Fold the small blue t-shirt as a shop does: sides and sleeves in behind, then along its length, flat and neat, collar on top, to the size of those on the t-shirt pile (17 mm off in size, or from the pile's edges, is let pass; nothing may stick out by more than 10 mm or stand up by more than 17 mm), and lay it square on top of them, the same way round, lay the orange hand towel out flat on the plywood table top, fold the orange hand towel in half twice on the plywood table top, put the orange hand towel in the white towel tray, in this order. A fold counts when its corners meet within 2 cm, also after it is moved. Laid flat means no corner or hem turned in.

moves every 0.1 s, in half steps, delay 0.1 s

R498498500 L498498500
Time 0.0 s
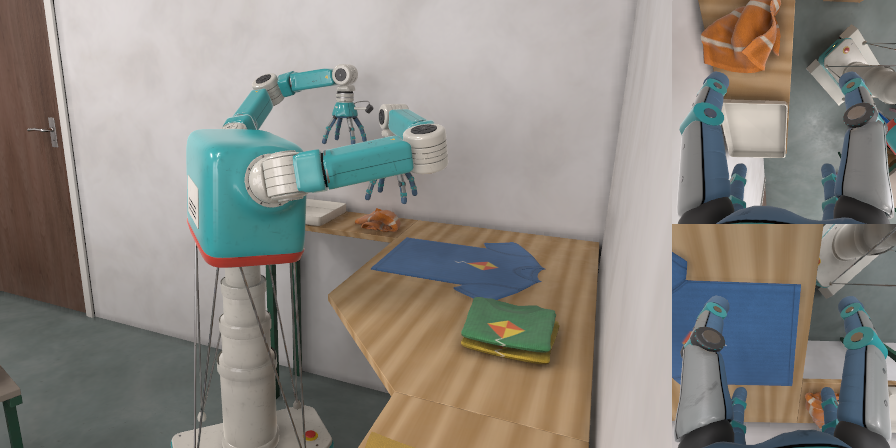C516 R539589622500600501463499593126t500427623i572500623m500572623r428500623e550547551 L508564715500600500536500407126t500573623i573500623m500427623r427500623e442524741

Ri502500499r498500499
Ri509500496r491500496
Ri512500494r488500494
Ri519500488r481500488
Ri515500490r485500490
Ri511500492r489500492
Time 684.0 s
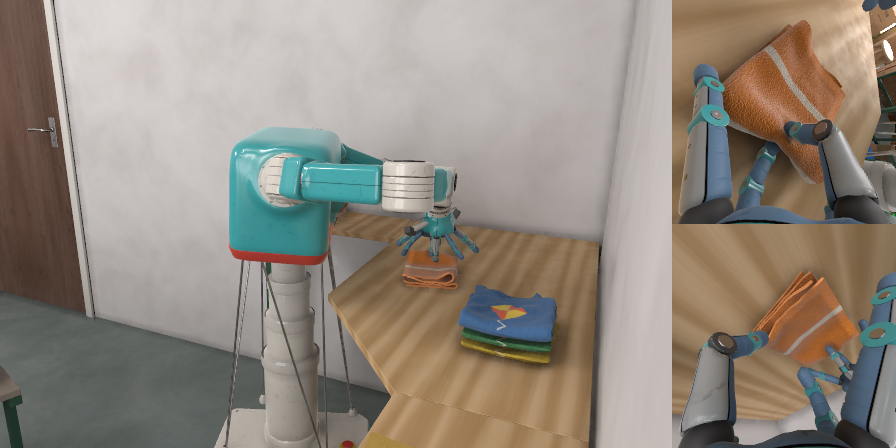C516 R564615578508591540523460589046t500470623i596500609m500530623r404500609e533555491 L569633617484566426486424436005t500509622i582500620m500491622r421500620e545594722

L494492508514490497500
L491490510518486497500
L489490509520484497500
L487492509518484497500t500478483
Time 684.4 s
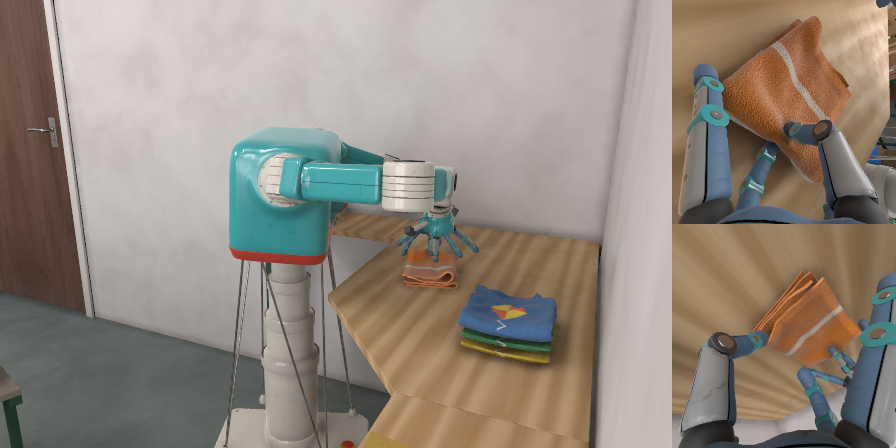C516 R564615578508591540523460589046t500470623i596500609m500530623r404500609e533555491 L568632619492574433491433427004t500508621i582500619m500491622r424500622e547588723

L485492509516484499500
L485494511514482501500
L485494511512482501500
L483496509510482501500m500533471e504486500
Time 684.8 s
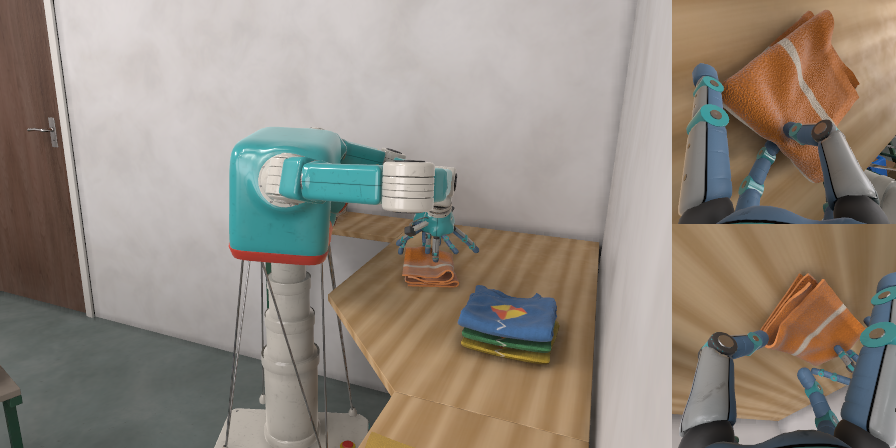C516 R564615578508591540523460589046t500470623i596500609m500530623r404500609e533555491 L566631621499581441499441419004t500508621i582500619m500490622r424500622e548585723

L482496507510480501500
L480494507510480501500
L482496507506484500500
L486496505504488500500
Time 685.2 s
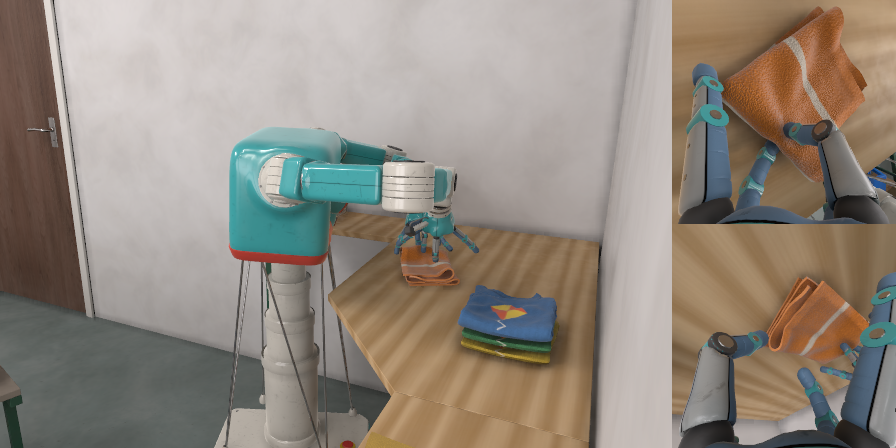C516 R564615578508591540523460589046t500470623i596500609m500530623r404500609e533555491 L562631623507585447511447416004t500508621i582500619m500490622r424500622e549583723

L492498504502492500500
L496496500
hold
hold
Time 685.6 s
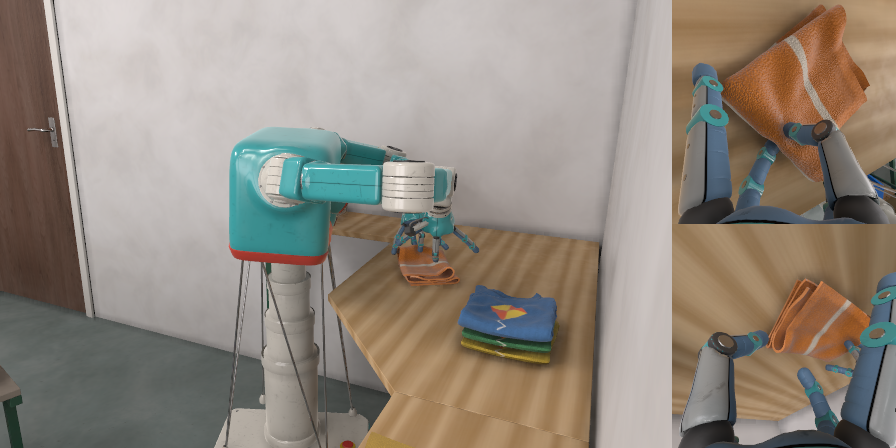C516 R564615578508591540523460589046t500470623i596500609m500530623r404500609e533555491 L560631624510586449516448416004t500508621i583500619m500490622r424500622e549583723

hold
B499500505
L498498500 B498500516
B496500532
L496498502500498500500 B493501547
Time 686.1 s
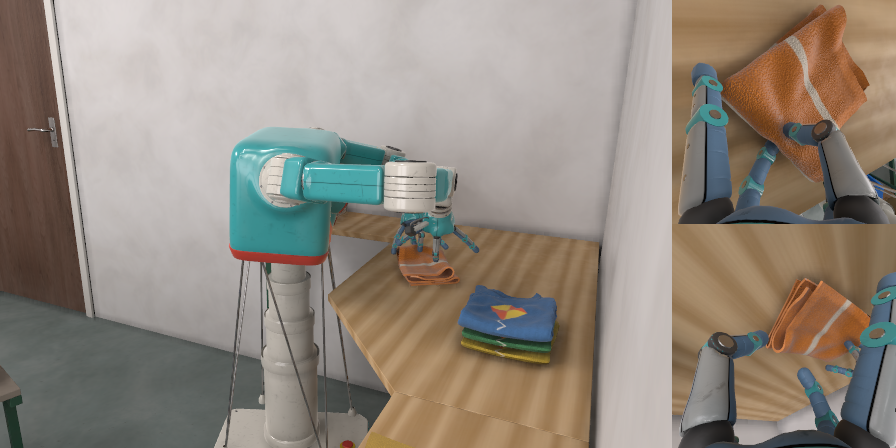C516 R565615581507591540520460589046t500470623i596500609m500530623r404500609e537555493 L560631626511586450518448416004t500508621i583500619m500490622r424500622e543583726

R498496504 L498498504 B491502558
R500498502 B491504567
B490505574
B490507579
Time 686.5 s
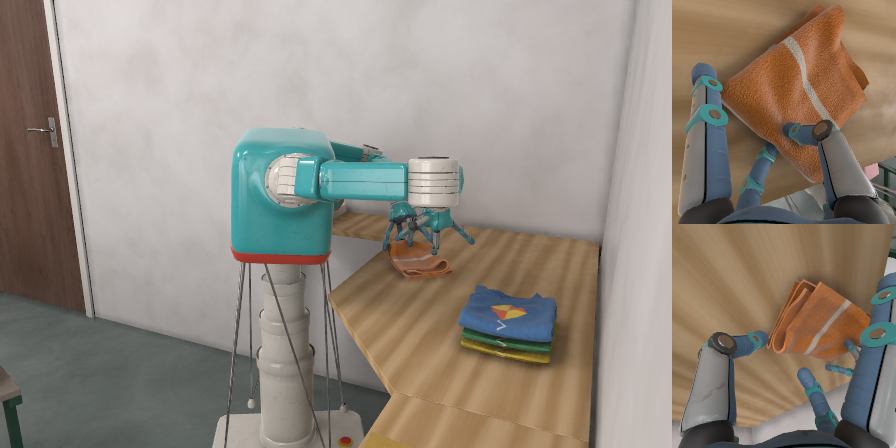C516 R565615595501591540506460591046t500470623i596500609m500530623r404500609e553555505 L552631639520586452532448421004t500508621i583500619m500490622r424500622e519583736

R498496500 B490509579
R500498502 B491511576
B493513571
B495515560
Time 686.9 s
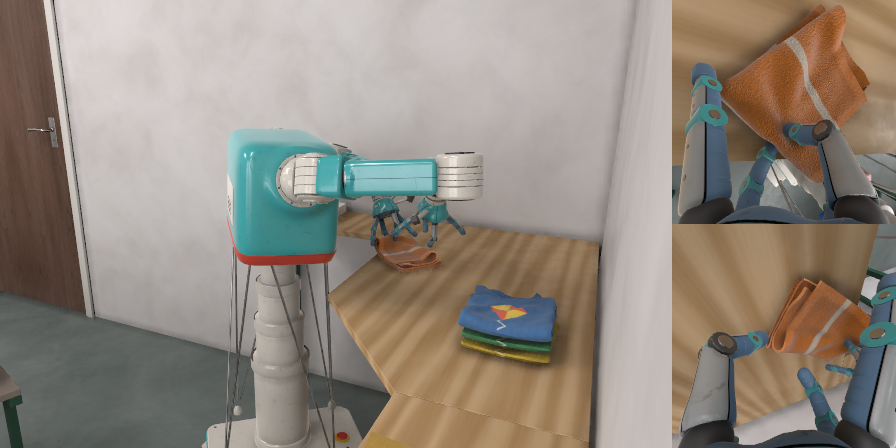C516 R563615610494591540491460591046t500470623i596500609m500530623r404500609e564555517 L543631651527586456544448427004t500508621i583500619m500490622r424500622e498583740

R500498500 B497517541
B499519522
hold
R498496498 L500496498
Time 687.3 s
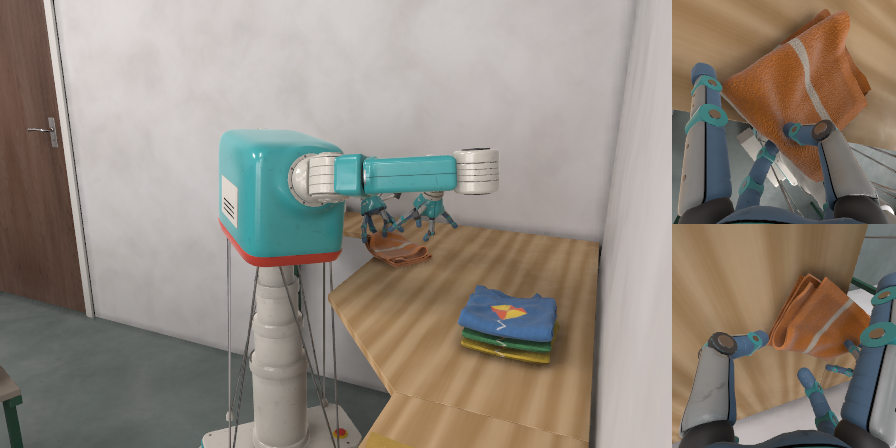C516 R562615621489591539480460589046t500470623i596500609m500530623r404500609e574555528 L537631659532586460553448433004t500508621i583500619m500490622r424500622e481583742

R496496496
hold
hold
hold
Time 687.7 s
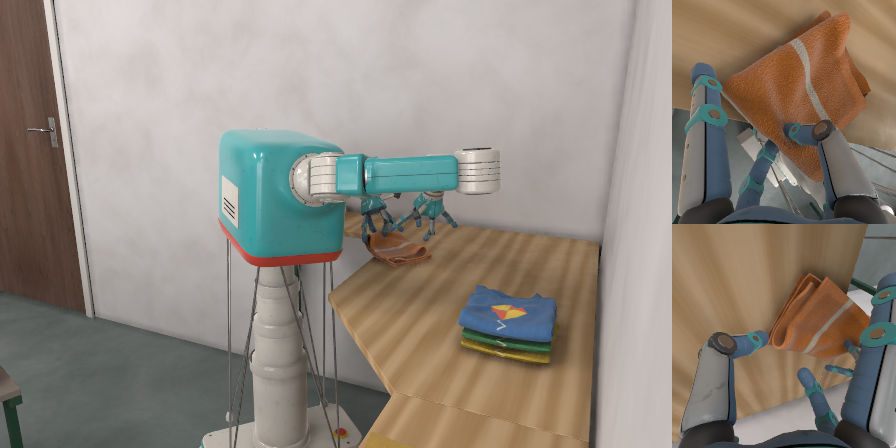C516 R562615621489591539480460589046t500470623i596500609m500530623r404500609e574555528 L538631659532586460553448433004t500508621i583500619m500490622r424500622e481583742

hold
L494498500 B500500500
L490498499500498500500
L484498499500496500500
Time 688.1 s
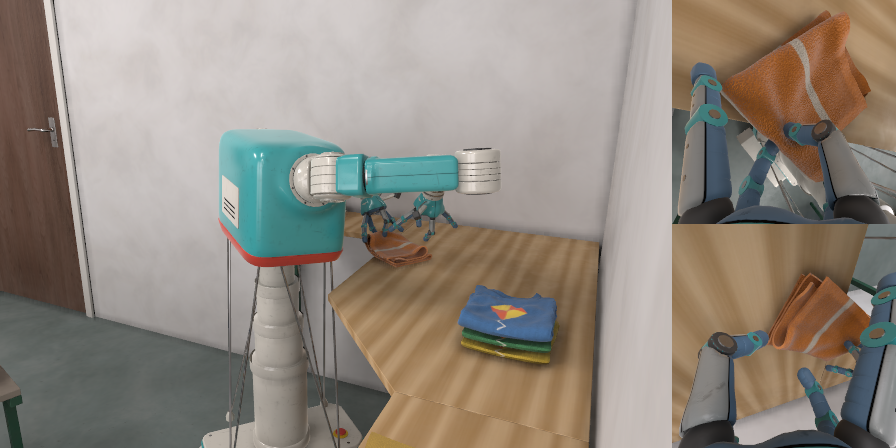C516 R562615621489591539480460589046t500470623i596500609m500530623r404500609e574555528 L537631659532586460553448433004t500508621i583500619m500490622r424500622e481583742

L478496499500496500500
L478498499500496500500
L478498499500496500500
L482498499
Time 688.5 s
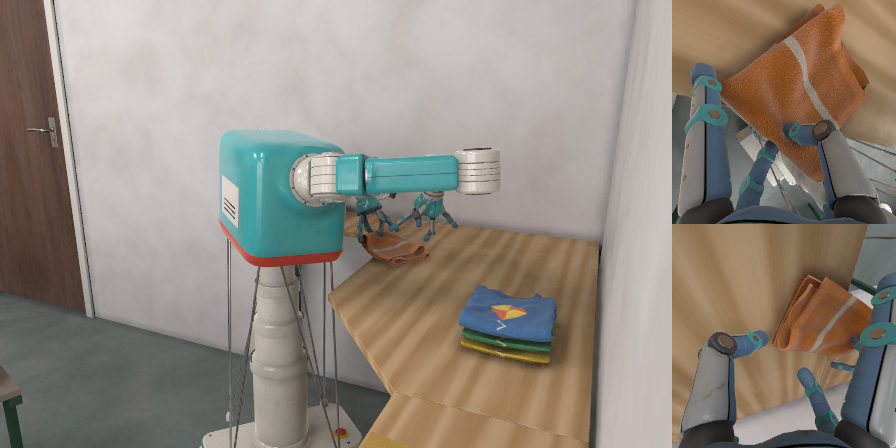C516 R562615621489591539480460589046t500470623i596500609m500530623r404500609e574555528 L534631659533586460555448434004t500508621i583500619m500490622r424500622e479584743

L486496499t500481486m500531475
L492496502498498500500t500484490m500526481
L496494502496500498500t500486491m500524483
L498494500496500496500t500490494i504500497m500518488r495500498
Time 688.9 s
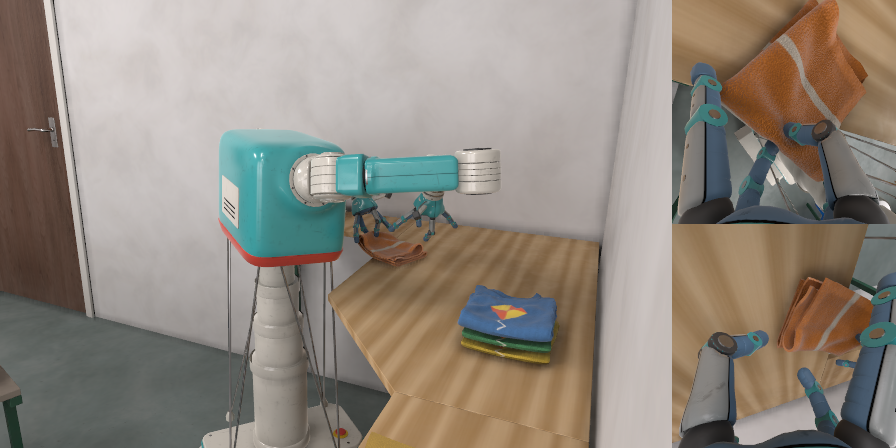C516 R562615621489591539480460589046t500470623i596500609m500530623r404500609e574555528 L531631659534585461556448435004t500508621i583500619m500490622r424500622e477584744

L498498500494500494500t500500499i507500495m500505496r486500492
L496502502490500491500t500509502i512500491m500493501r485500490
L494506504487500489500r484500489
L494508506485500487500t500513502i507500494m500488501
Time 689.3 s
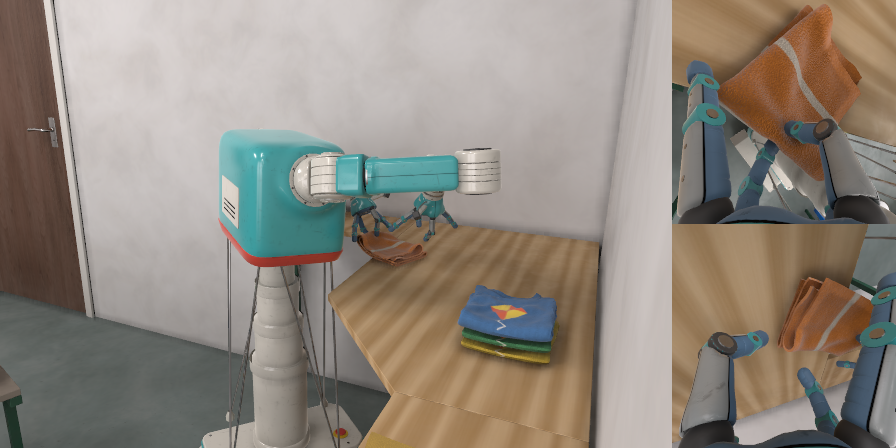C516 R562615621489591539480460589046t500470623i596500609m500530623r404500609e574555528 L530631659538581455552441439013t500513622i589500614m500487622r412500615e471587746

L494508506483500485500t500506501i503500497m500493501
L492510506483500485500t500507500i503500497m500492500
L492512506483500485500t500502500m500496500
L492514508483500485500t500506500m500494500
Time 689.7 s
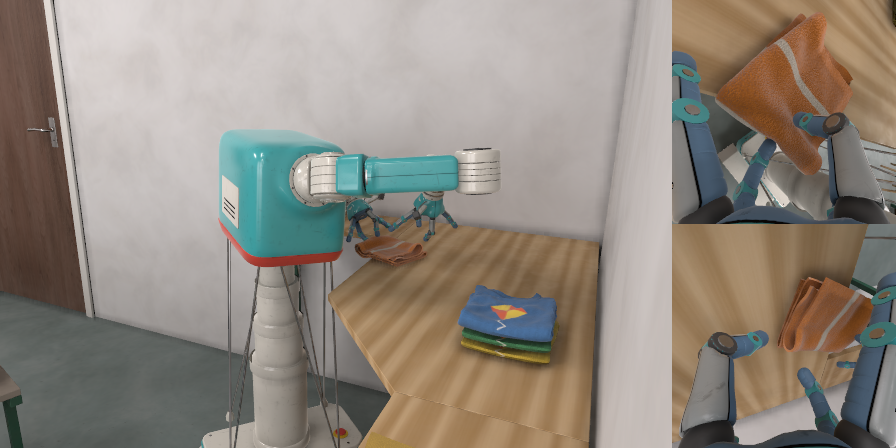C516 R562615621489591539480460589046t500470623i596500609m500530623r404500609e574555528 L529633660546570446546429447032t500523623i595500610m500478623r404500609e460591748

L492514508483500485500t500503500m500497500
L492514508485500485500t500507500m500493500
L492514508485500487500t500503500m500497500
L494514508487500489500t500507500m500492500
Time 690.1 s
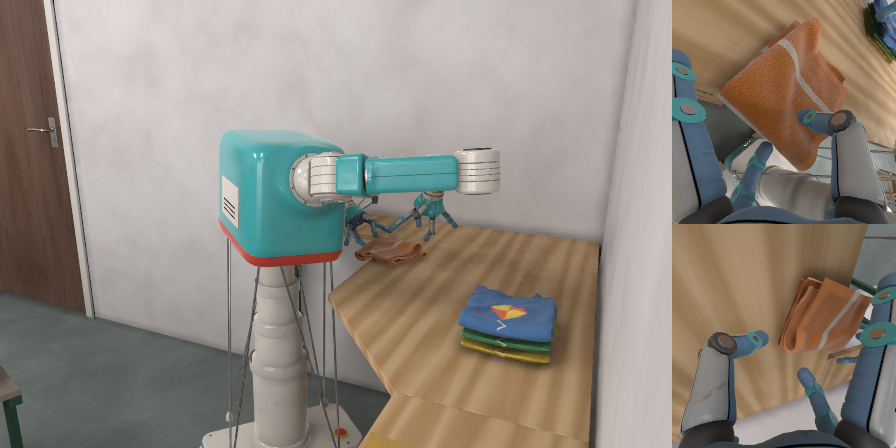C516 R562615621489591539480460589046t500470623i596500609m500530623r404500609e574555528 L528636662553559439538419455041t500527623i596500609m500473623r404500609e453593749

L494514506490500491500t500503500m500497500
L494512504492500492500t500508500m500492500
L494510504492500494500t500503500m500497500
L498506500t500508500m500492500
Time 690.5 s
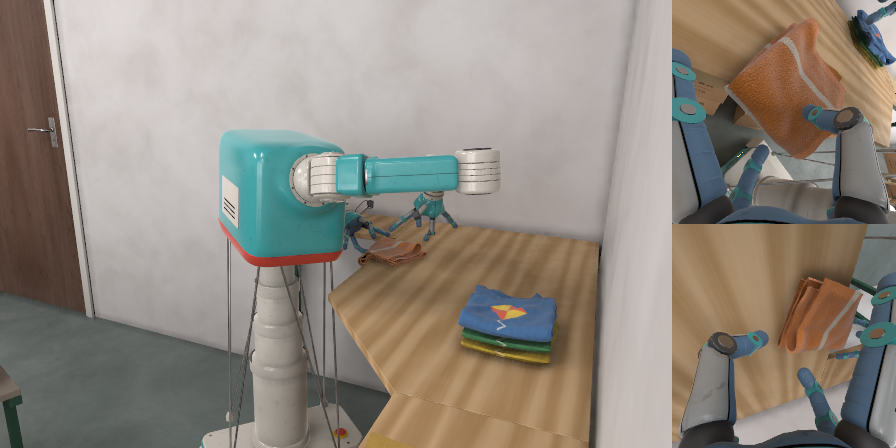C516 R562615621489591539480460589046t500470623i596500609m500530623r404500609e574555528 L527639663557549434531413463056t500535624i596500609m500466623r404500609e447595749

L502504496t500502500m500497500
L504500492t500507500m500492500
L504498492
hold
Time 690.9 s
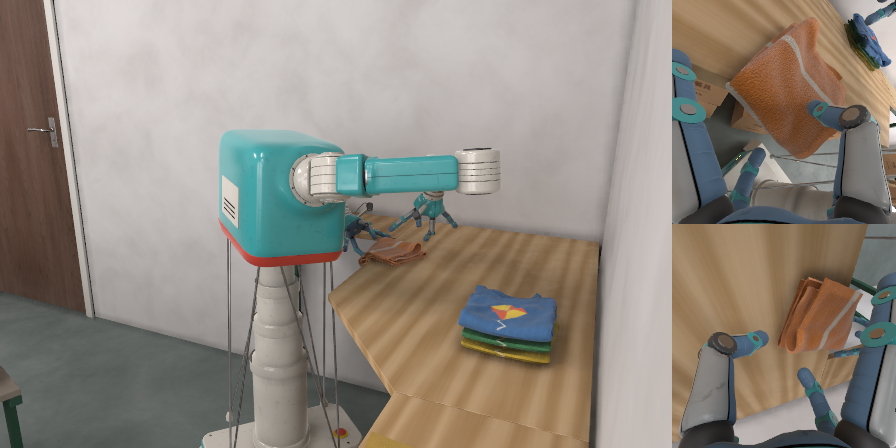C516 R562615621489591539480460589046t500470623i596500609m500530623r404500609e574555528 L528640662557547433531412464065t500539624i596500609m500461623r404500609e447596748

hold
hold
hold
hold
hold
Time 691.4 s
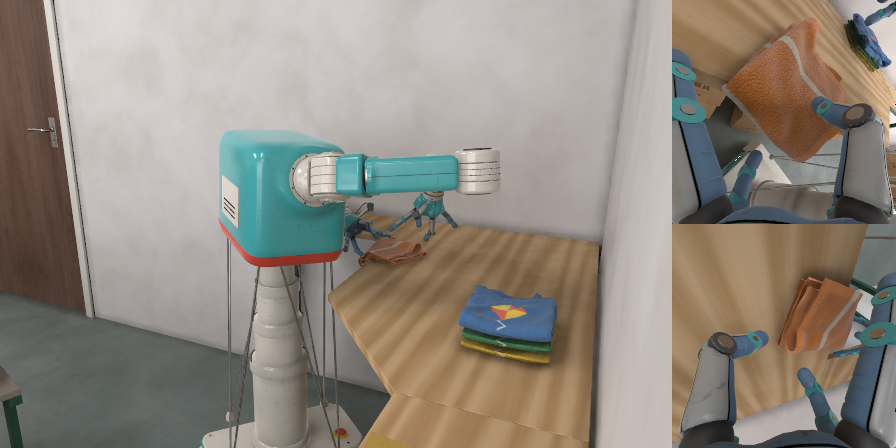C516 R562615621489591539480460589046t500470623i596500609m500530623r404500609e574555528 L528640662557547433531412464074t500543624i596500609m500457623r404500609e448597748

hold
L500498502
hold
hold
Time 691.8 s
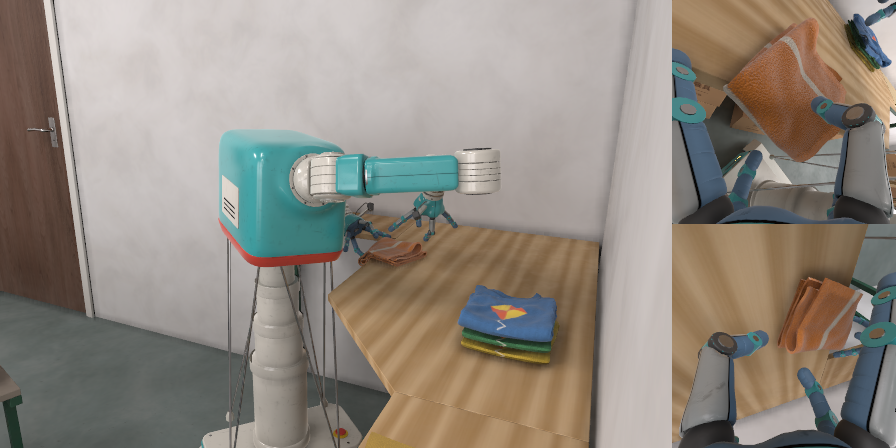C516 R562615621489591539480460589046t500470623i596500609m500530623r404500609e574555528 L528640662557547433531412464074t500543624i596500609m500457623r404500609e448597748

hold
hold
R498500500e500498500 L498498498e502492500
Re500492502 Le502486496
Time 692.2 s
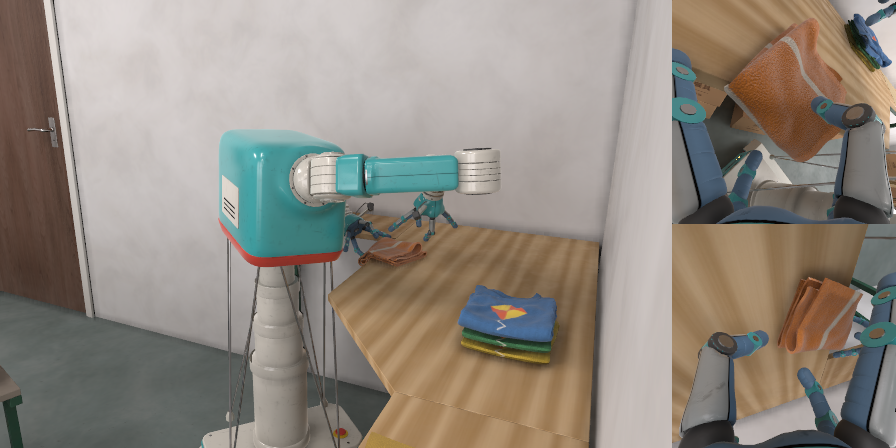C516 R562615621489591539480460589046t500470623i596500609m500530623r404500609e574555528 L528641662557547433531412464074t500543624i596500609m500457623r404500609e448596748

Re500488502 L498498500e502482494
Re500486502 Le502480492
Re500484502 Le502478492
Re498484504 Le503478490
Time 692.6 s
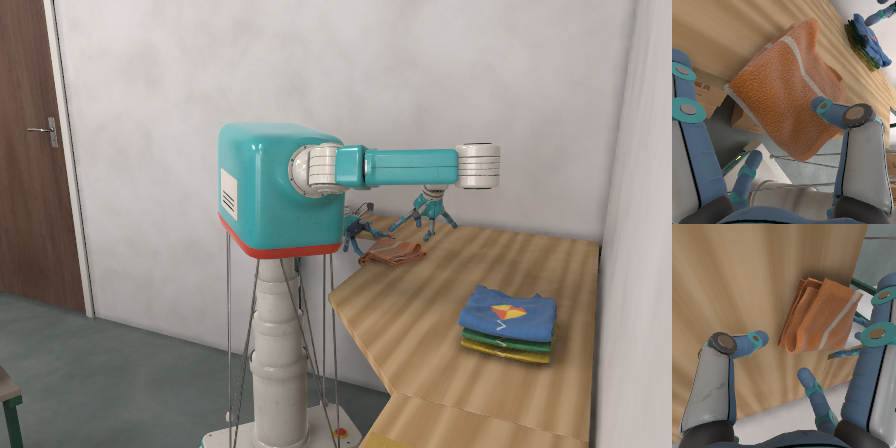C516 R562615621489591539480459589046t500470623i596500609m500530623r404500609e574552529 L528640662557547433531412464074t500543624i596500609m500457623r404500609e449591746

R498498498e498486504 Le504478492
Re498486502 Le504480492
Re500488502 Le504484494
L498496500
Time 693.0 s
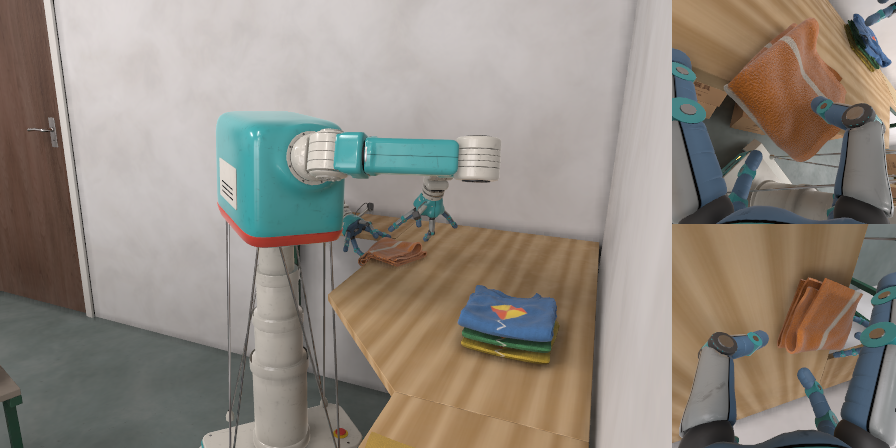C516 R562615621489591539480459589046t500470623i596500609m500530623r404500609e574549529 L528641662557547433531412464074t500543624i596500609m500457623r404500609e449588745

Re500498500 Le500496498
hold
hold
hold
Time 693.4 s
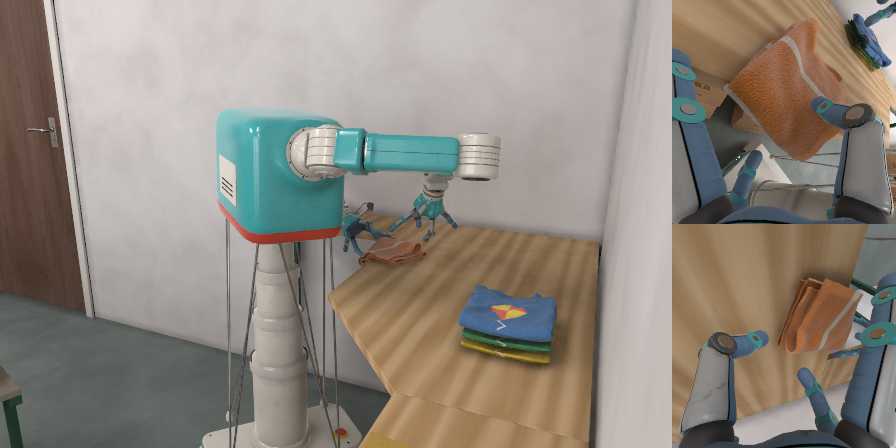C516 R562615621489591539480459589046t500470623i596500609m500530623r404500609e574548530 L528640662557547433531412464074t500543624i596500609m500457623r404500609e449586745

R498496504500492496500 L500500496502500498500t500501500m500499500
R493496510502482492500t500501500 L502502492506500494500t500503500m500497500
R487498513505476490500m500499500 L503504488508502492500
R481498513505472488500 L505506486510500493500t500504500m500496500
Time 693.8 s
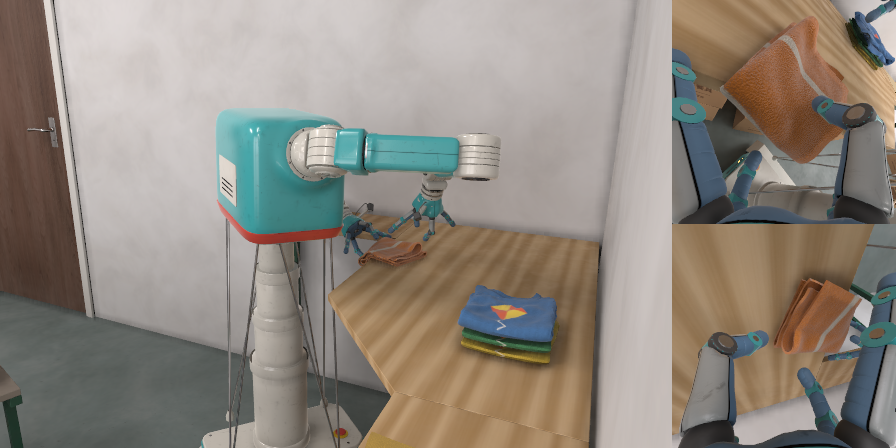C516 R561615622489591539471459587046t500471623i596500609m500530623r404500609e574548531 L529641661559548435529412462076t500545624i596500609m500455623r404500609e449589744

R477500511505474490500 L507506484510500495500
R474500507504480492500 L507502484508500494500t500503500m500497500
R470504496504488494500 L511500481506500494500
R465508490 L513498477504500494500t500502500m500497500
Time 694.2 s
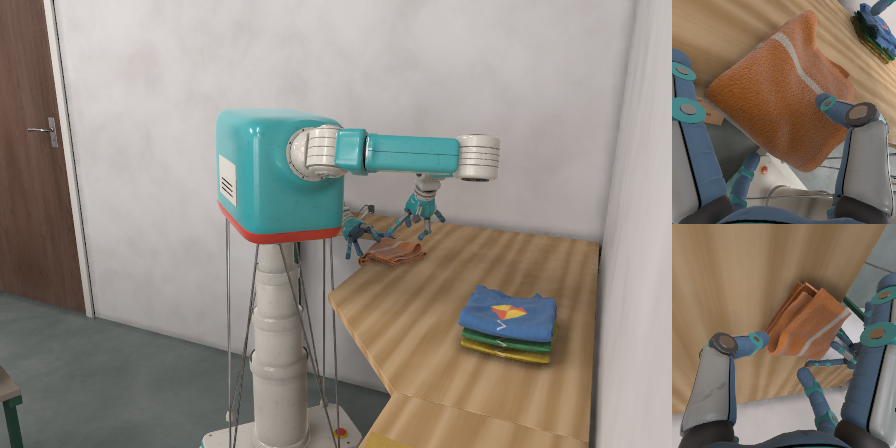C516 R556616624489591541454459579044t500471623i596500609m500529623r404500609e574549533 L530643658561549438525414456083t500549624i596500609m500452624r404500609e447595740

R457516484502500500500 L515496477504500494500
R449524481504500502500 L515496477504500494500t500502500m500497500e498536470
R451526481504500502500 L513496479
R459524484504500502500 L509494484502500498500t500499500m500501500
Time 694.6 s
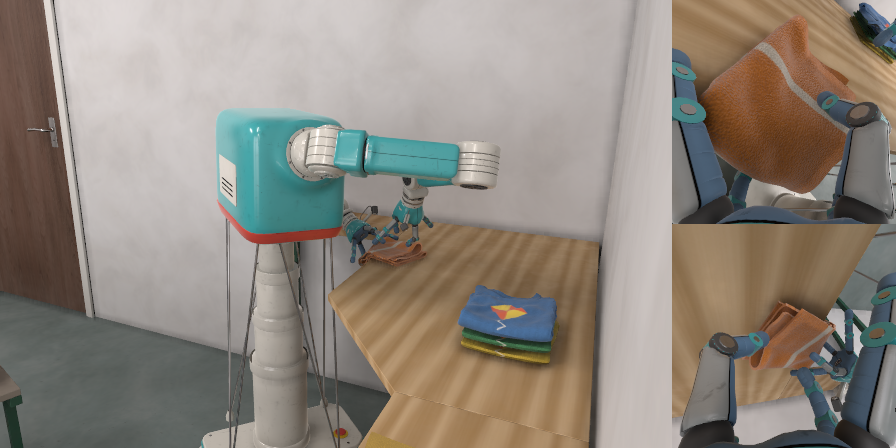C516 R546620621488590543453457577044t500471623i596500609m500529623r404500609e574553531 L534642653562549439521414453088t500550624i596500608m500449624r404500609e448602735

R470524492504500500500 L504490492t500494500i499500501m500507500r501500501
R478524497506500500500 L500484498500500502500t500497500i501500500m500502500r500500499
R484522501506500502500 L500480500498498504500t500496500i500500501m500506500r501500500
R486522503506500502500 L500474502496500504500t500490498i495500504m500514498r503500502
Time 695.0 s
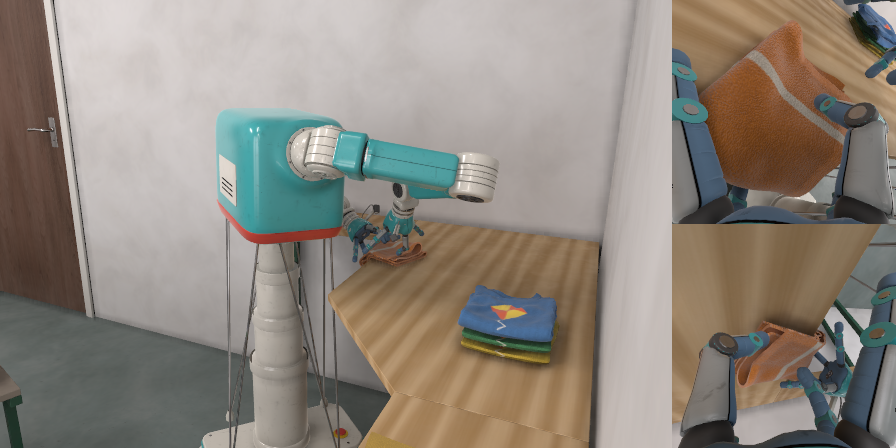C516 R541626619487588546453454576044t500471623i596500609m500529623r404500609e573559530 L535640652562549439522415453081t500547624i597500608m500453624r405500609e449604733

R488518507 L498476502496500504500t500501500i499500500m500502500r498500498
R490514507502500500500 L498480502496500504500t500494499i498500502m500511498r498500499
R494510506 L500482500496500506500t500503500i503500497m500495500r494500494
R494506506 L500484500496500506500t500499500m500497500r497500497
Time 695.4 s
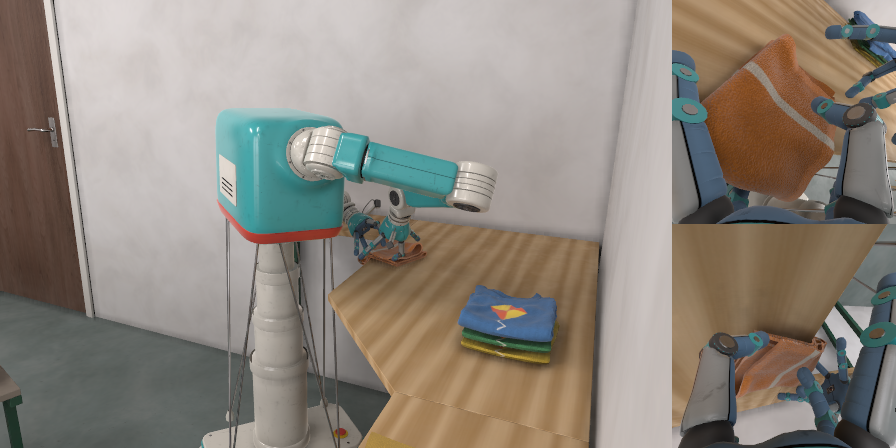C516 R538630621487587548454452574044t500471623i596500609m500529623r404500609e572565530 L535636652560550438525414456067t500541623i595500610m500462622r407500611e450601735

R494504508 L500486500496500504500r497500497
R494504508 L500488502496500504500i503500497m500499500
L500490500496500504500i503500497
R498500502
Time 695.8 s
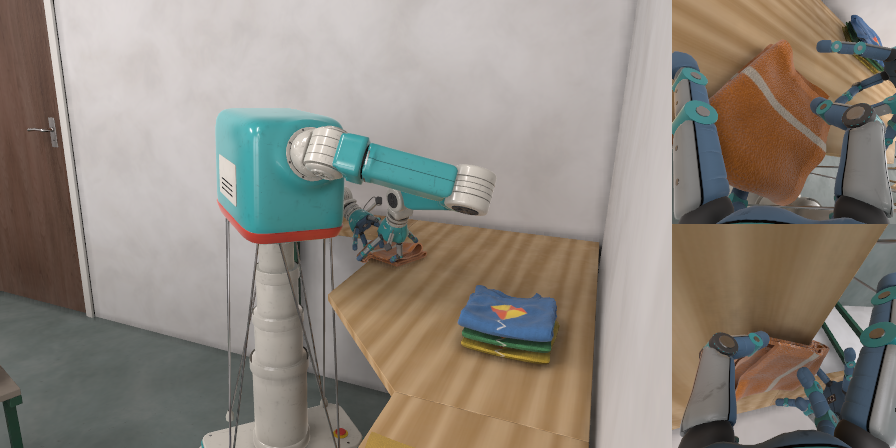C516 R537632622487587548454452574044t500471623i596500609m500529623r404500609e572567532 L535634652559550436528413459072t500542623i594500611m500457623r404500608e451599736

R498498502 L500496500498500502500i503500497
hold
hold
hold
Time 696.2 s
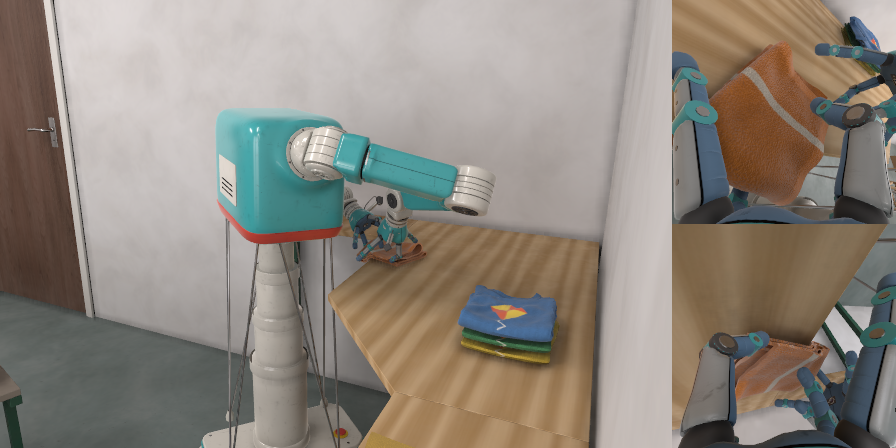C516 R537632622487587548454452574044t500471623i596500609m500529623r404500609e572567532 L535633652558549436529413460072t500542623i593500611m500457623r404500608e452598737

R494498500
R490500499
R488504501
R488506503
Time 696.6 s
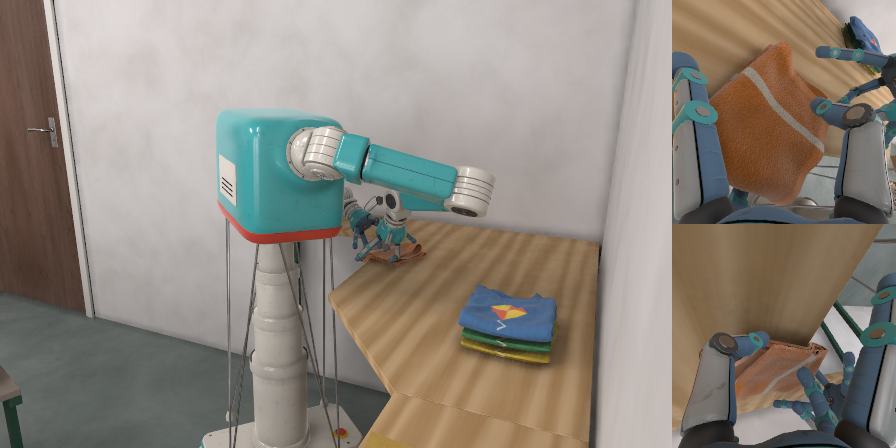C516 R536632623487587548454452574044t500471623i596500609m500529623r404500609e572568533 L535633652558549436529413459072t500542623i593500611m500457623r404500608e452598737

R489506511
R491504520
R495500522
R497496520
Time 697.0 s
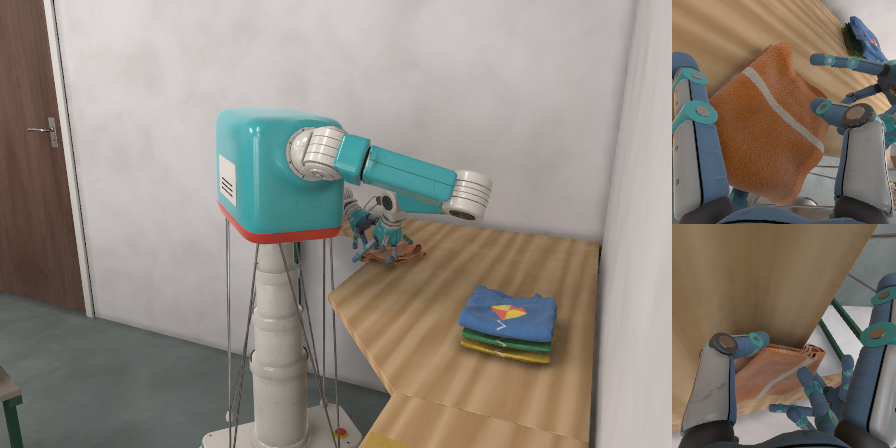C516 R534634626487587548454452575044t500471623i596500609m500529623r404500609e572570537 L535633652558549436529413459072t500542623i593500611m500457623r404500608e452598737

R499492516
R499492512
R499490510e503492514
R497488510e505490510
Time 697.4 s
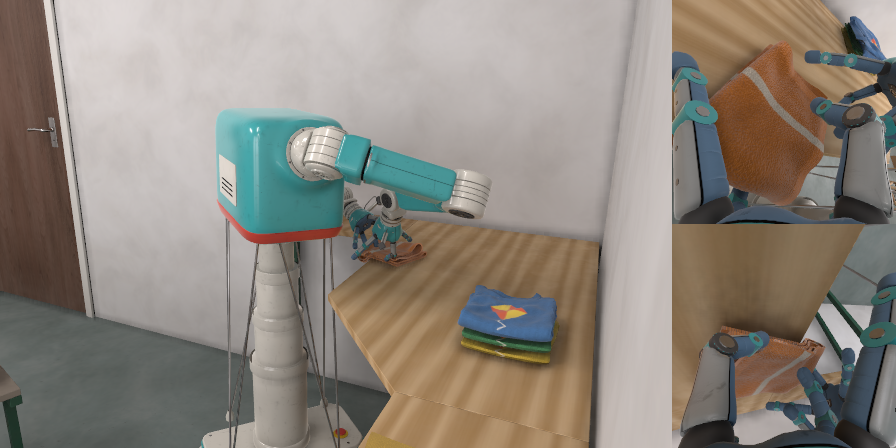C516 R534632629487587548454452574044t500471623i596500609m500529623r404500609e572570540 L535633652558549436529413459072t500542623i593500611m500457623r404500608e452598737

R498488508e504494508
R498490504e502496504
hold
R498496500
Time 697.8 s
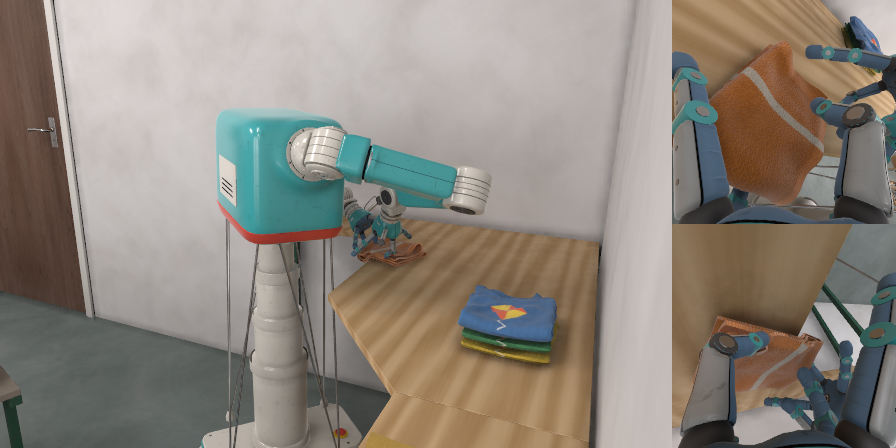C516 R534631630487587548454452575044t500471623i596500609m500529623r404500609e573569542 L535633652558549436529413459072t500542623i593500611m500457623r404500608e452599737

hold
hold
R500500498t500503500m500497500
R502502496t500505498i499500501m500494498r500500501
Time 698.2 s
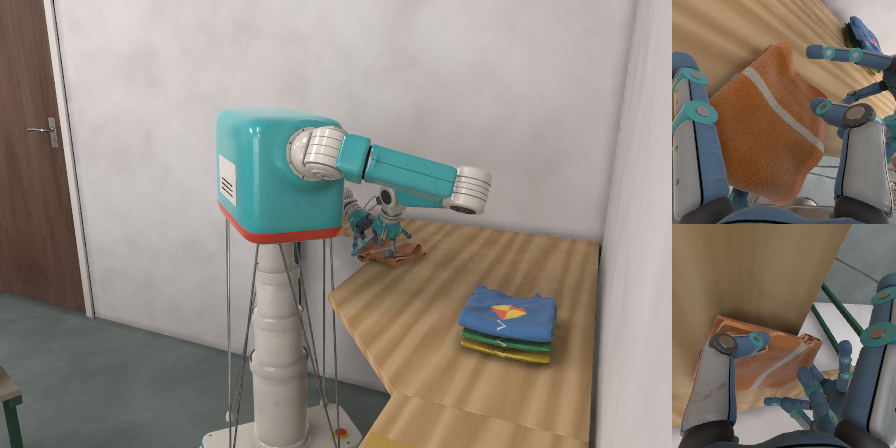C516 R534631630487587548454452574044t500471623i596500609m500529623r404500609e573569542 L535633652558549436529413459072t500542623i593500611m500457623r404500608e452599737

R502502496t500503500i501500500m500498500r499500500
R502502496t500504500m500496500
R502502494t500503501m500498501
R502500494t500504501m500497501
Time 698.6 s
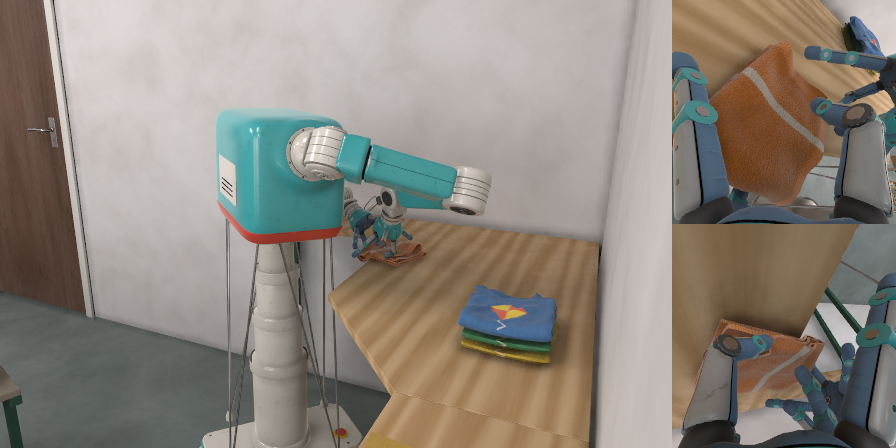C516 R534632629487587548454452575034t500477623i596500609m500524623r404500609e573569540 L535633652558549436529413459072t500542623i593500611m500457623r404500608e452599737

R502500496t500505500m500496500
R502502496t500505500m500495500
R502502494t500506500i501500499m500495500
R502500494t500505500m500495500
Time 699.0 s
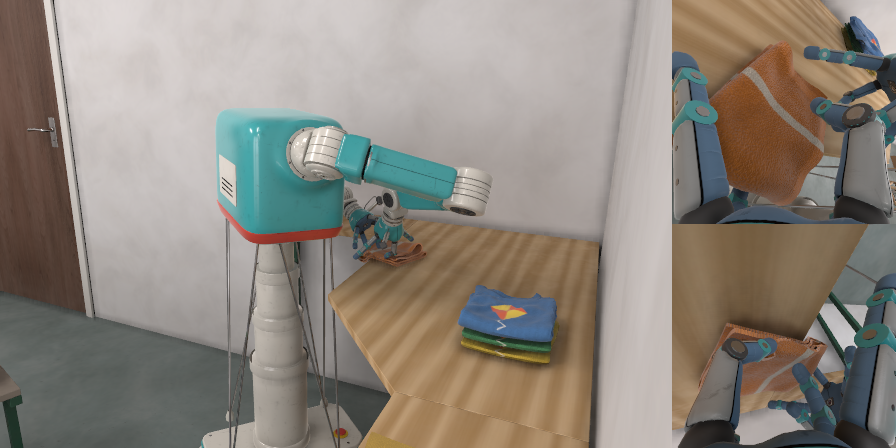C516 R535633629487587548454452575025t500482623i595500609m500520623r404500608e572569540 L535633652558549436529413459072t500542623i593500611m500457623r404500608e452599737

R502500496t500505500m500495500
R502502496t500506500m500495500
R502502496m500495500
R500500496m500495500
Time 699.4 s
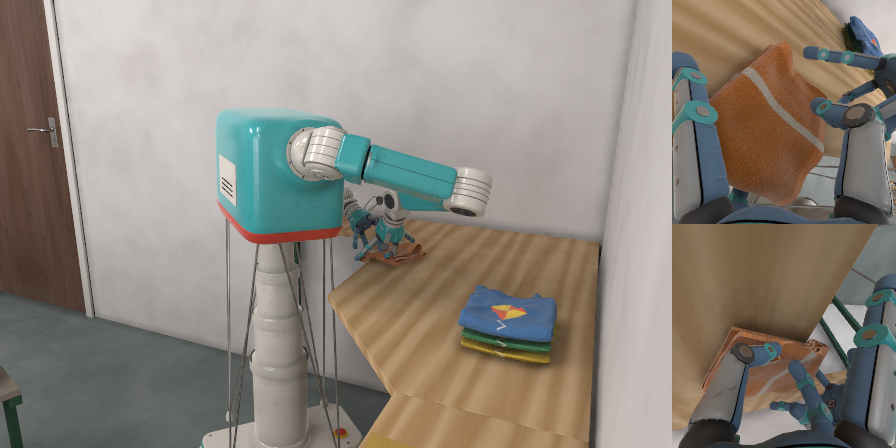C516 R536633628487587548454452574012t500489624i595500610m500515623r404500608e572569538 L535633652558549436529413459072t500542623i593500611m500457623r404500608e452599737

R500498496t500502499m500496499
Rt500506497i500500499m500492496r502500502
Rt500500499i501500499m500498500r501500500
Rt500503499m500495498r501500501
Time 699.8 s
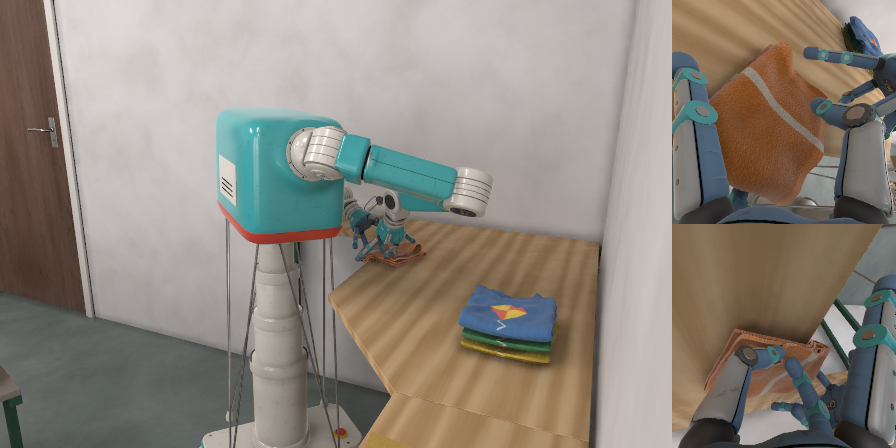C516 R536633627487587548454452574002t500493622i594500611m500509621r404500609e572569538 L535633652558549436529413459072t500542623i593500611m500457623r404500608e452599737

Rt500511493i500500499m500484490r502500502
Rt500521485i498500502m500472477r503500503
Rt500522483i495500504m500471474r505500504
Rt500520484i495500504m500473476r506500505
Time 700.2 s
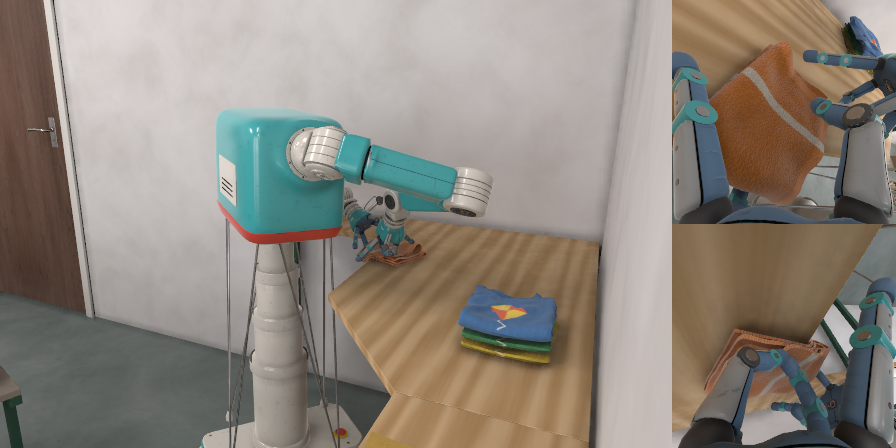C516 R536633627487587548454452574000t500496620i591500613m500504619r407500612e572569538 L535633652558549436529413459072t500542623i593500611m500457623r404500608e452599737

Ri495500503r506500504
Ri496500503r505500504
Ri497500502
Ri496500503r505500503
